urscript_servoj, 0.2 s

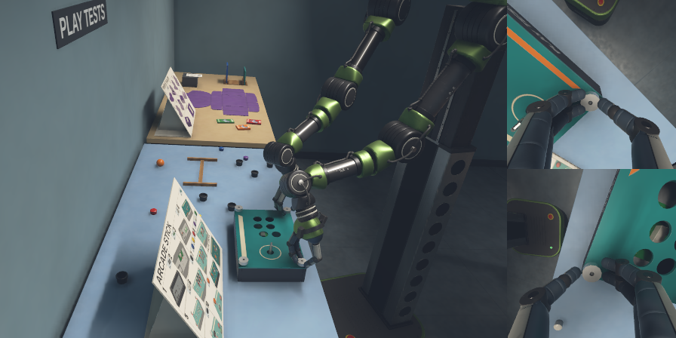R joints -29 35 36 11 -109 16, 505 36 77, 0 1 -100, 98 22 1, 30, tips 0 -24 146, 12 23 147, -12 23 146. L joints 2 24 55 -36 -95 -66, 568 301 77, 0 -2 -100, -41 91 -1, 16, tips 0 17 144, 12 -17 146, -12 -15 145. Torso joints 844. Base. Camera 1041 1074 820, -31 -83 -46, -95 31 8
servoj([-0.5015, 0.6108, 0.6279, 0.1993, -1.8969, 0.2789]) # right
rq_move(195) # right
set_thumb([0.000, -0.024, 0.146]) # right
set_index([0.012, 0.023, 0.147]) # right
set_middle([-0.012, 0.023, 0.146]) # right
servoj([0.0340, 0.4144, 0.9594, -0.6265, -1.6555, -1.1498]) # left
rq_move(223) # left
set_thumb([0.000, 0.017, 0.144]) # left
set_index([0.012, -0.017, 0.146]) # left
set_middle([-0.012, -0.015, 0.145]) # left
set_torso([0.844])
set_base([0.000, 0.000, 0.0000])

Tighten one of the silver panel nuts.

servoj([-0.5838, 0.6102, 0.6298, -0.1921, -1.9056, -0.2777]) # right
rq_move(196) # right
set_thumb([0.000, -0.023, 0.146]) # right
set_index([0.012, 0.022, 0.146]) # right
set_middle([-0.012, 0.022, 0.146]) # right
servoj([0.0206, 0.2574, 1.1945, -0.6982, -1.3176, -1.6748]) # left
rq_move(252) # left
set_thumb([0.000, -0.003, 0.135]) # left
set_index([0.012, 0.000, 0.140]) # left
set_middle([-0.012, -0.002, 0.140]) # left
set_base([0.000, 0.000, 0.0001])
